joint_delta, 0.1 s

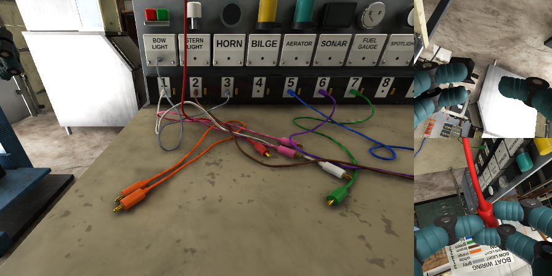R joints 167 17 -119 77 111 -105 55, 491 -29 393, 42 -73 -54, 91 32 27, 0, tips 0 -8 129, 12 15 131, -12 -3 128. L joints 29 69 2 132 48 -81 -23, 505 338 133, 67 -1 -74, -26 93 -24, 26, tips 0 22 129, 12 -21 130, -12 -21 130. Torso joints 416. Base. Head 0 29. Camera 191 0 193, 88 0 -48, 0 -100 0

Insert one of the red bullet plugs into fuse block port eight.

R524546534554438526450500t500511492i500486493m500495496 L500500500500500499500499t500500500i500500500m500500500 B500500500
